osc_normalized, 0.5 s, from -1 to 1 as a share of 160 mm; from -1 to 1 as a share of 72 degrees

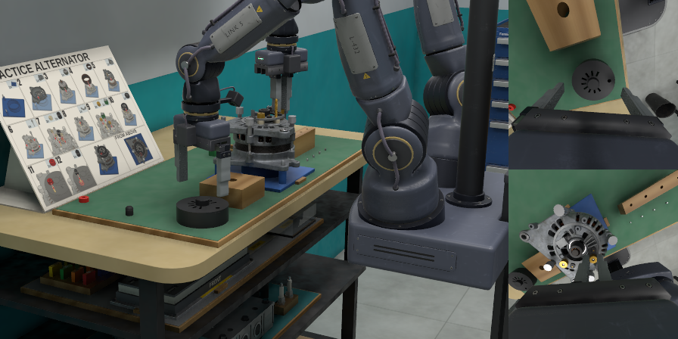R 392 -18 167, 0 0 -100, -41 -91 0, 14. L 389 318 86, 0 0 -100, -94 35 0, 110. Base. Camera -387 1596 547, 44 -85 -28, -89 -46 1

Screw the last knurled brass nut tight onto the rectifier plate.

[-0.001, 0.002, 0.000, 0.002, -0.002, -0.345, 0.47, 0.000, 0.000, 0.000, 0.000, 0.000, 0.000, -0.99, 0.000, 0.000, 0.000]
